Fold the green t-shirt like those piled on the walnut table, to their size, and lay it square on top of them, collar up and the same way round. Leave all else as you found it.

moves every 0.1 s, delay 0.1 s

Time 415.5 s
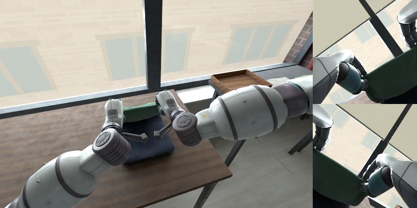C540 R504614382481574564479433571000t525550652i529573655m506568653e624541318 L458614368482574564521567428001t519448650i529428654m506427654e381631256 E495540

R502504494 L502503494
R503506491501500500500 L503506491
R503506489 L503507490
R504508488e502505498 L503508489
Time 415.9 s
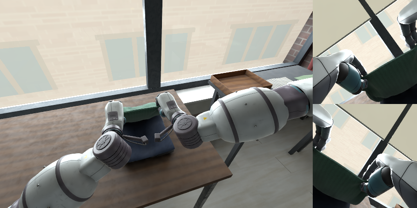C540 R505615380481574565479433571000t525550652i529573655m506568653e624543317 L459615366482574565521567429001t519448650i529428654m506427654e381632254 E495540

R504509488e502505498 L503509488
R504511487e502509498 L504510487501500500500
R504513486501500500500e506519495 L504512486e499504489
R504514485e509525492 L505513485e499504488
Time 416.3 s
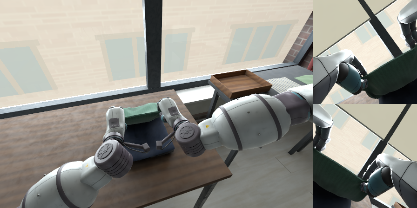C540 R506619375481574565480432571000t525550652i529573655m506568653e626545317 L460619362482574565521568429000t519448650i529428654m506427654e381634250 E495540

R505514486e508522492 L505513486e499503488
R505516486501500501500e505517495 L505516485
R504516486 L504516486501499501500
R504518486 L504518486
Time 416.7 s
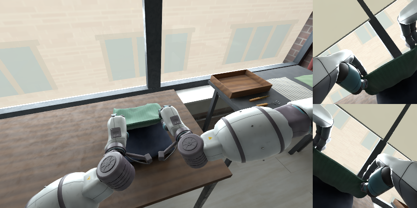C540 R508625369481573566480431570000t525550652i529573655m506568653e628554314 L462625356482573566521568430000t519448650i529428654m506427654e380635245 E495540

R504518487 L504518487501500500500
R504519487501500500500 L504519487
R504519487 L503520487501500500500e498501486
R504519488501500500500e505524490 L503519489
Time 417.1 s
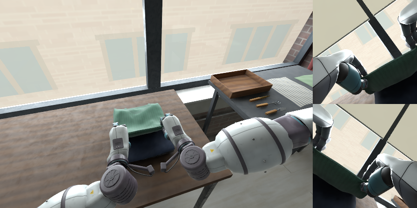C540 R510632363481572567480431569000t525550652i529573655m506568653e629560312 L464632350481572566521569431000t519448650i529428654m506427654e381638239 E495540

R504518490 L503518490501500501500
R504520490501500500500 L504518490
R503515492 L503515492501500500500
R502517492 L502516492501500500500
